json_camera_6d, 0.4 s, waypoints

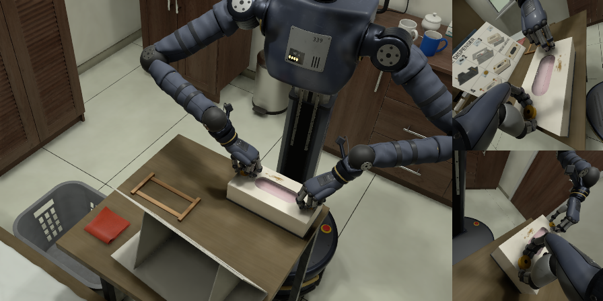R 59 64 1539, -6 73 68, 97 21 -15, 31, tips 15 24 124, 24 70 125, 6 70 125, -10 40 62, -22 40 57. L 258 159 1455, -5 72 69, 98 -10 17, 31, tips 15 -24 124, 24 -70 125, 6 -70 125, -10 -40 65, -22 -40 58. Base. Camera 1974, 5 -73 -69
{"right": {"position": [0.059, 0.064, 1.539], "rotation": [0.254, -0.648, 0.718, 0.966, 0.215, -0.147], "gripper": 0.031, "thumb": [0.015, 0.024, 0.124], "index": [0.024, 0.070, 0.125], "middle": [0.006, 0.070, 0.125], "ring": [-0.010, 0.040, 0.062], "little": [-0.022, 0.040, 0.057]}, "left": {"position": [0.258, 0.159, 1.455], "rotation": [-0.190, -0.689, 0.699, 0.980, -0.096, 0.172], "gripper": 0.031, "thumb": [0.015, -0.024, 0.124], "index": [0.024, -0.070, 0.125], "middle": [0.006, -0.070, 0.125], "ring": [-0.010, -0.040, 0.065], "little": [-0.022, -0.040, 0.058]}, "base": [0.000, 0.000, 0.000]}

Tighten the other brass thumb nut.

{"right": {"position": [0.060, 0.064, 1.538], "rotation": [-0.606, -0.569, 0.556, 0.794, -0.386, 0.470], "gripper": 0.031, "thumb": [0.015, 0.024, 0.124], "index": [0.024, 0.071, 0.125], "middle": [0.006, 0.070, 0.125], "ring": [-0.010, 0.040, 0.065], "little": [-0.021, 0.040, 0.059]}, "left": {"position": [0.257, 0.161, 1.454], "rotation": [-0.895, -0.341, 0.288, 0.443, -0.599, 0.668], "gripper": 0.032, "thumb": [0.015, -0.023, 0.124], "index": [0.024, -0.070, 0.125], "middle": [0.006, -0.070, 0.125], "ring": [-0.010, -0.040, 0.065], "little": [-0.021, -0.039, 0.060]}, "base": [0.000, 0.000, 0.000]}
